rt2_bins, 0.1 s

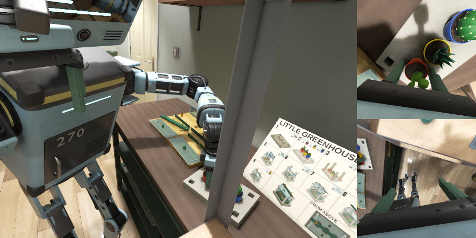R 367 -228 466, 0 0 -100, 0 -100 0, 110. L 493 254 50, 1 0 -100, 27 -96 0, 62. Base. Camera 657 -350 600, -43 79 -44, 86 50 7

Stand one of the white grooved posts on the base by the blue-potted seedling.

0 128 128 128 128 128 128 0 128 128 133 128 128 128 111 128 128 128
